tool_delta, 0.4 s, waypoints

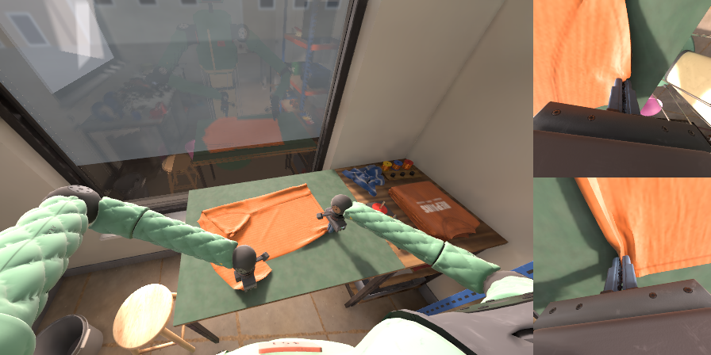R 328 860 515, 0 100 0, -33 0 94, 4. L -75 842 260, 2 100 -4, 33 -5 -94, 3. Base. Head -12 43. Camera 879, 0 69 73, 100 0 0

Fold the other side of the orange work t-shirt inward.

R500506486505500500498 L500487464492500500497 B500500500 E500500
